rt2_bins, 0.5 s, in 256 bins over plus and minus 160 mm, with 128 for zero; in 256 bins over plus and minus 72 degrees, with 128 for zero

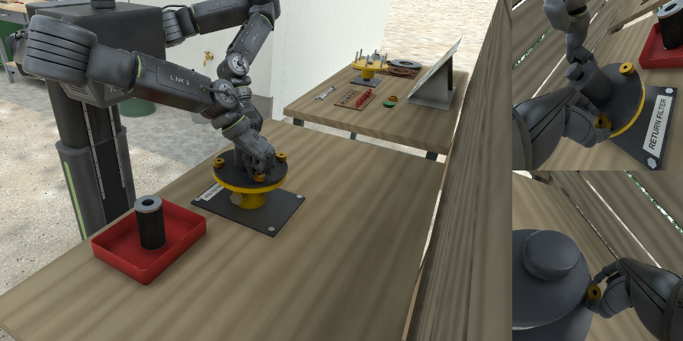R 566 -53 136, 0 1 -100, 95 30 0, 11, tips 13 23 104, 19 55 105, 5 38 53, -8 36 47, -18 35 42. L 452 63 136, 1 0 -100, -86 52 -1, 11, tips 15 -23 104, 12 -55 105, 6 -38 52, -9 -36 47, -19 -35 43. Base. Camera 907 -681 572, -42 75 -51, 86 51 4

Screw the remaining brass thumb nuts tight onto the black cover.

0 128 128 136 128 128 128 198 123 112 131 127 144 132 128 128 128 128 128 128 128 128 128 127 128 129 128 129 135 202 130 140 131 127 113 132 128 128 128 128 128 128 128 128 128 128 128 128
